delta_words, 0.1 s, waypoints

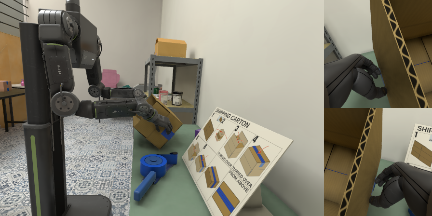R 23 285 864, 6 85 52, 99 -10 5, 29, tips 9 18 104, 16 60 105, 4 60 106, -10 61 102, -23 63 92. L -20 286 1145, 22 85 -47, -96 10 -27, 30, tips 10 -19 105, 15 -62 105, 4 -60 105, -10 -61 102, -23 -63 92. Base. Camera 1165, 1 20 98, 100 -6 0

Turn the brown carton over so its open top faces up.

R left 5 down 30 tipnear 3 tipleft 17 open 1t512499500i504501500r500500500l500500500 L left 5 down 30 near 5 tipnear 3 tipleft 17 open 1t505503500i505506500m500501500l500500500 B500500500
